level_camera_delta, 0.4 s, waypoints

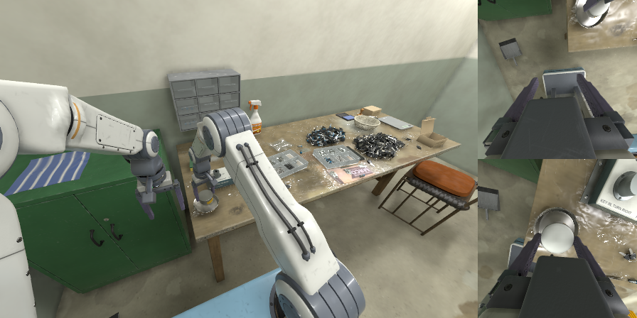R -153 626 535, -4 100 5, 81 0 59, 67. L -222 462 332, 0 100 0, 93 0 37, 80. Camera 1472, 0 62 79, 100 0 0

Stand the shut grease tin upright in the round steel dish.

R498532500500500500490 L500500500
